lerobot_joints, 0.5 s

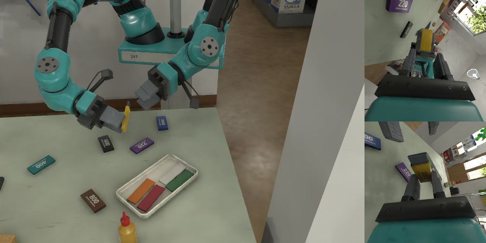R joints -4 67 49 65 58 10, 839 2 930, 26 93 -25, 52 9 85, 28. L joints -3 48 86 103 26 154, 773 52 964, 70 -62 -36, 52 9 85, 42. Camera 1473 265 1421, -80 -13 -59, -15 99 -1
{"right_j1.pos": -3.9, "right_j2.pos": 67.4, "right_j3.pos": 48.7, "right_j4.pos": 64.7, "right_j5.pos": 58.4, "right_j6.pos": 10.1, "right_grip.pos": 30, "left_j1.pos": -2.8, "left_j2.pos": 47.9, "left_j3.pos": 85.8, "left_j4.pos": 103.2, "left_j5.pos": 26.0, "left_j6.pos": 153.8, "left_grip.pos": 45}

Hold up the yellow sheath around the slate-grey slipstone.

{"right_j1.pos": -4.0, "right_j2.pos": 67.5, "right_j3.pos": 48.7, "right_j4.pos": 64.7, "right_j5.pos": 58.4, "right_j6.pos": 10.1, "right_grip.pos": 1, "left_j1.pos": -2.8, "left_j2.pos": 48.5, "left_j3.pos": 85.2, "left_j4.pos": 103.9, "left_j5.pos": 26.0, "left_j6.pos": 153.3, "left_grip.pos": 45}
